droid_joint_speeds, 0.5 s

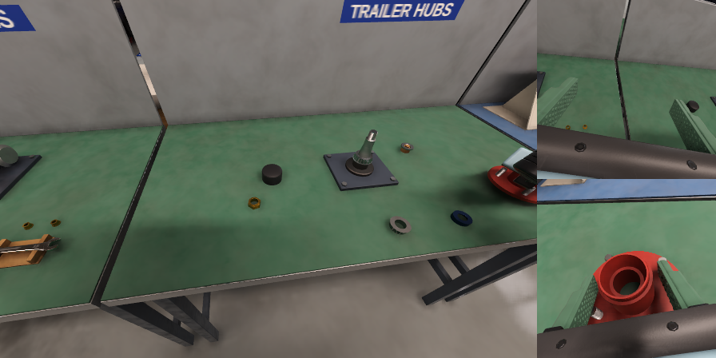R joints 88 68 -62 81 22 -69 -99, 607 -675 60, 46 -71 -53, -84 -54 -2, 71. L joints 12 74 89 134 -83 92 27, 330 445 389, 92 -9 -38, -9 -100 2, 110. Torso joints 375. Base. Camera 207 2 429, 70 1 -71, 2 -100 0

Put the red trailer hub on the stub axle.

[-0.01, 0.00, 0.00, 0.00, -0.01, 0.00, 0.01, 0.72, 0.00, 0.00, 0.00, 0.00, 0.00, 0.00, 0.00, 0.00, 0.000, 0.000, 0.000, 0.000]
